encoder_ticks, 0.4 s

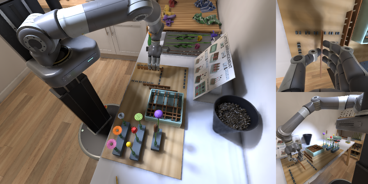R joints -43 79 44 86 130 -73 23, 259 499 94, 10 -23 -97, 37 -89 26, 1, tips 0 -14 175, 30 10 178, 0 10 178, -30 11 178. Torso joints 927. Base. Camera 682 -148 835, -42 42 -80, 79 60 -10
1564,2944,2554,3024,3532,1222,2311,1,0,-14,175,30,10,178,0,10,178,-30,11,178,927,0,0,2048

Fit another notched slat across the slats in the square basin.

1574,2938,2553,3034,3531,1224,2307,0,0,-5,171,30,5,176,0,6,177,-30,6,176,927,0,0,2048
